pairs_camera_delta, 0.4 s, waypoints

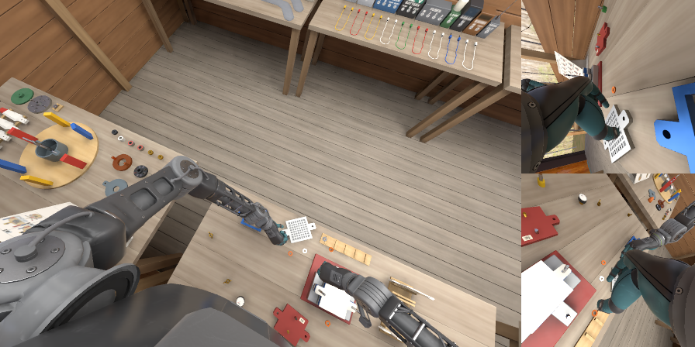R 273 384 724, 34 26 91, -91 -16 38, 27, tips 15 18 124, 15 75 125, 6 44 74, -10 40 66. L 110 289 896, 61 12 78, -25 -91 33, 30, tips 15 -15 124, 15 -77 125, 6 -44 74, -10 -40 66. Base. Camera 994, 0 -33 -94

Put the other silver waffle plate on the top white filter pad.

R: position x=-4 y=-54 z=+60 rotation rx=-4.2 ry=-6.0 rz=+28.5 grip=+3 thumb thumb_x=+0 thumb_y=-2 thumb_z=+0 index index_x=+0 index_y=+3 index_z=+1 middle middle_x=+0 middle_y=+0 middle_z=+1 ring ring_x=+0 ring_y=+0 ring_z=+1 | L: position x=+2 y=-1 z=+2 rotation rx=+1.0 ry=+1.3 rz=+1.3 grip=-1 index index_x=+0 index_y=+0 index_z=+0 middle middle_x=+0 middle_y=+0 middle_z=+1 ring ring_x=+0 ring_y=+0 ring_z=+0 | base forward=+0 left=+0 turn_left=+0.0
